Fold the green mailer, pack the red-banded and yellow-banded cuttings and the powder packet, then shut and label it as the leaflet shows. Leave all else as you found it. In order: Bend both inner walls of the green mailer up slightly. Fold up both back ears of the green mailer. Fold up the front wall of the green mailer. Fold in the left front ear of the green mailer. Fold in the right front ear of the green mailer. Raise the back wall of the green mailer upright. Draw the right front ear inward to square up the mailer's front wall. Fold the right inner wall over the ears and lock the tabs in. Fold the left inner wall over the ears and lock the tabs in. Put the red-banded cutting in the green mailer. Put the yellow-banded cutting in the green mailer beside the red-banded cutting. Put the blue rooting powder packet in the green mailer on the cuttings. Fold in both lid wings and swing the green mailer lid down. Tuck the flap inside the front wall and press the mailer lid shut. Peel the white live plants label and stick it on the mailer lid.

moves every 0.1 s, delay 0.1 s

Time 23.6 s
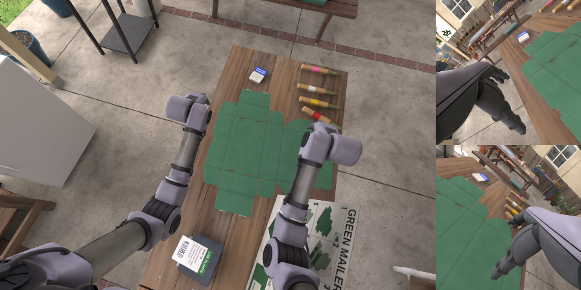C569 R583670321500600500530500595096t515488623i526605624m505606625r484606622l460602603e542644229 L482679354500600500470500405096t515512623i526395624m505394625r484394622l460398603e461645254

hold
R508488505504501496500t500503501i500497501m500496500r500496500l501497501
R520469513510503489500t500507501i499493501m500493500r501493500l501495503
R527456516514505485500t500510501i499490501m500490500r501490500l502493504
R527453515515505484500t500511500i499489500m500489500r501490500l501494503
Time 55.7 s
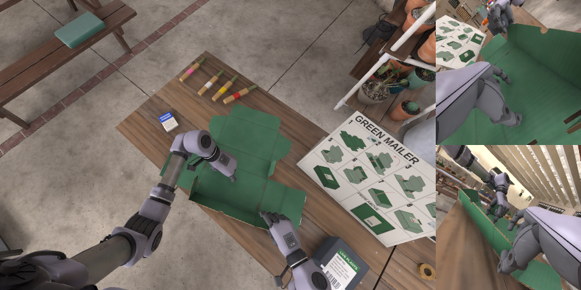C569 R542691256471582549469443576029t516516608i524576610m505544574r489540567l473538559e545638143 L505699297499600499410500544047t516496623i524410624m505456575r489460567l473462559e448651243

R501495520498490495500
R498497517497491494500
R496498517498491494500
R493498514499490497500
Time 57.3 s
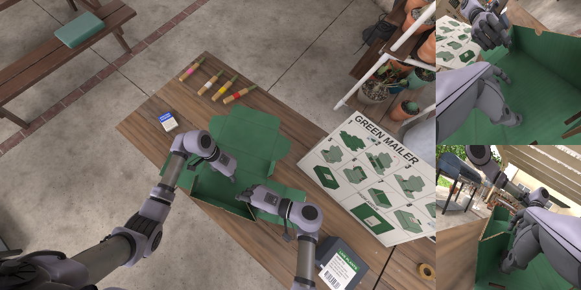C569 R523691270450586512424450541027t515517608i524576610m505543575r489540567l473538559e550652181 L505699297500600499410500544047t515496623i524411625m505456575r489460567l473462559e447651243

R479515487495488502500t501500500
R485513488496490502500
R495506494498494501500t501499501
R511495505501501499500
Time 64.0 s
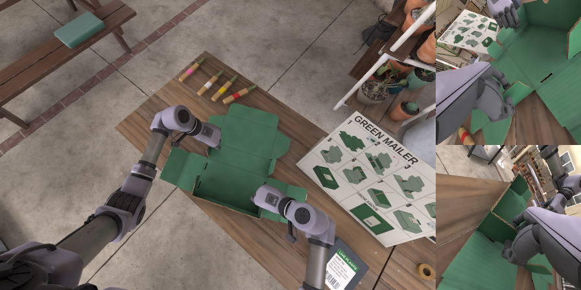C569 R541695274510596528406499535000t518538607i521551609m505546561r488543556l472540551e553651177 L493690325507598519406501534000t516464609i521450610m505455563r488458556l472461551e434647257

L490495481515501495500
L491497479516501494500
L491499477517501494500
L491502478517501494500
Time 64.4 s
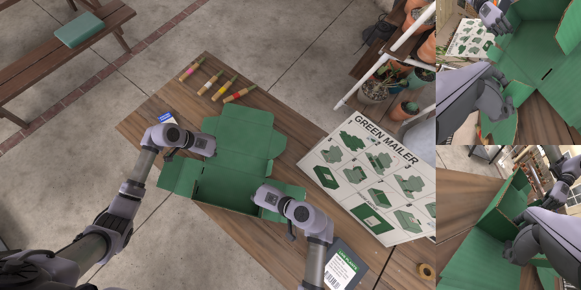C569 R542697274510596527406499535000t516538608i521551609m505545563r488543556l472540551e553651178 L489688319514591539406500534000t516464609i521450610m505455563r488458556l472461551e425651242

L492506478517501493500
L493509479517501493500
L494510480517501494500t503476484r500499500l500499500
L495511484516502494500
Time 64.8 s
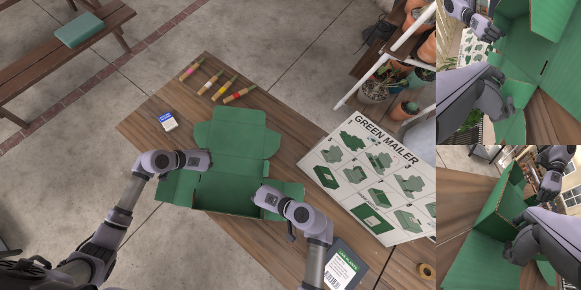C569 R542697274510596528406500535000t516538608i521550609m505545563r488543556l472540551e553651177 L486689311522576561406500534000t517465609i521450610m505455563r488458556l472461551e417651223

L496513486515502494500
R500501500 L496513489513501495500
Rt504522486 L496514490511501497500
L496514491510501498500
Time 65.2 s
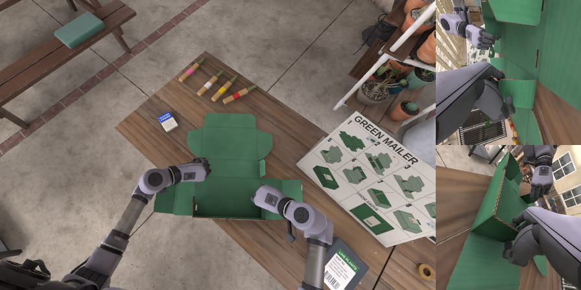C569 R542697274510595528406500535000t516538608i521550609m505545563r488543556l472540551e552651177 L485691307528558577406501534000t517464608i521449611m505454563r488457556l472460551e417649209

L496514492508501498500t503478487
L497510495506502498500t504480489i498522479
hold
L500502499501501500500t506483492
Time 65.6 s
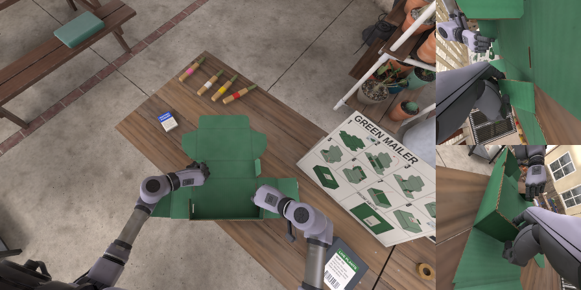C569 R542697274510595528406499535000t516538608i521550609m505545563r488543556l472540551e552651177 L484693305530549582406500534000t513460604i521448612m505454564r488457556l472460551e420649205

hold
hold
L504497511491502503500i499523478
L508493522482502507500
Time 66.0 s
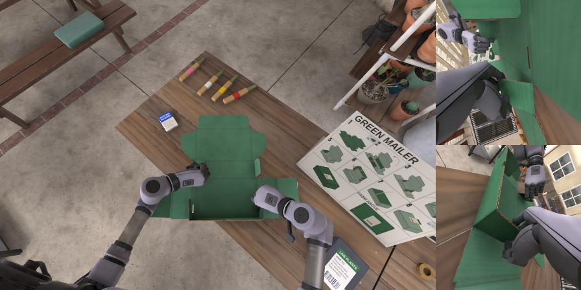C569 R542697274510595529406499535000t516538608i521550609m505545563r488543556l472540551e552651177 L484694305530548582406500534000t512460604i521448612m505455563r488457556l472460551e420649204

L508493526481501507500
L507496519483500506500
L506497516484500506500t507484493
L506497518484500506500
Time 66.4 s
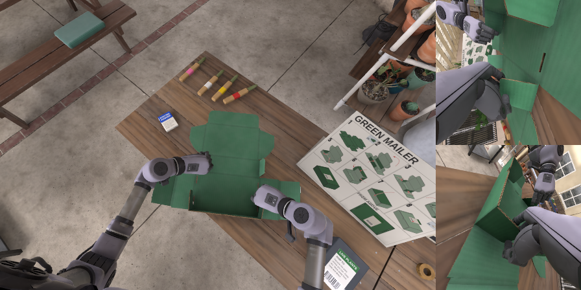C569 R542697274510595529406499535000t516538608i521550610m505545563r488543556l472540551e552651177 L487692313525570567406500535000t513459604i521448612m505455562r488457556l472460551e419651221

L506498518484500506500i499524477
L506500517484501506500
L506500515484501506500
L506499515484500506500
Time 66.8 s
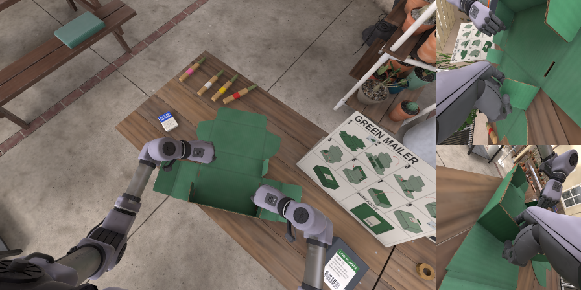C569 R542697274510595529406499535000t517538608i521551610m505545563r488543556l472540551e552651177 L490692319519585549406500535000t514460604i521448612m505455562r488457556l472460551e424651237

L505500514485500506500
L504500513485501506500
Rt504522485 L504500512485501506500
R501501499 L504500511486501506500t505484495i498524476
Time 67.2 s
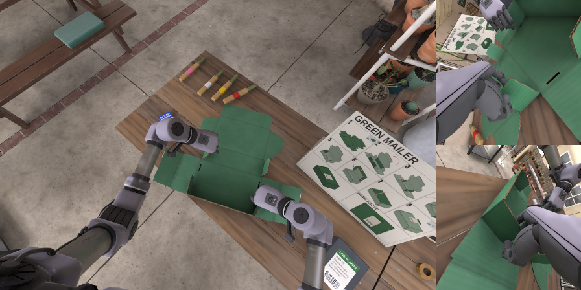C569 R541697274510595529407499535000t517537608i521551610m505545563r488543556l472540551e552651177 L491692324511595529406500534000t514460604i521448612m505455562r488457556l472460551e431649251

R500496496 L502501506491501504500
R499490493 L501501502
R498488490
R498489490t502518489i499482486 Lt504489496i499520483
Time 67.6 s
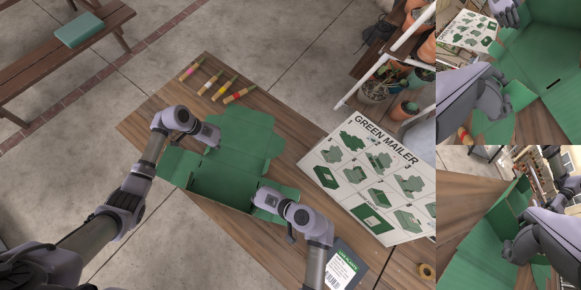C569 R541695273510595529406499535000t518537608i521552611m505545563r488543556l472540551e553651175 L492692326506598517406500534000t515459604i521447612m505455562r488457556l472460551e435646259

R499494493t500506497i499493496 Lt501496499i499508495
Rt499495501i501508502m500499505r500498504l500499503 Lt500500499i500499500
Rt498492501i501511501m500499506r500499505l501498505 Lt500501500
Rt498489501i501513500m500500506r500499505l501498507 L500500500i500499500
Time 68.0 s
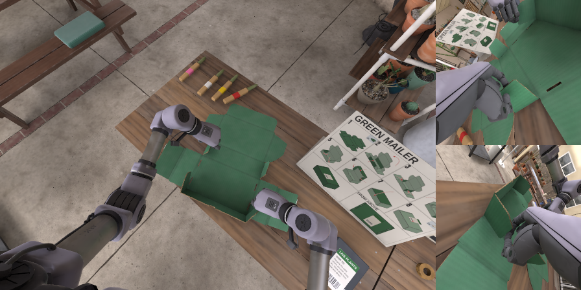C569 R541692270511595529406500535000t518539607i521549609m505545564r488543556l472540551e553650173 L492692326506598517406500535000t515460604i521447613m505455562r488457556l472460551e435646259

Rt498488501i501511500m500500506r500499506l500499505 Lt500502501
Rt499488501i501511500m500499505l500500503 Lt500504502i500497500
Ri501508500m500499504r500499504l500500502 Lt500510503i501492499m500501503r500501503l500501502
Rt500496500 Lt500513503i501488497m500501506r500501505l500501504
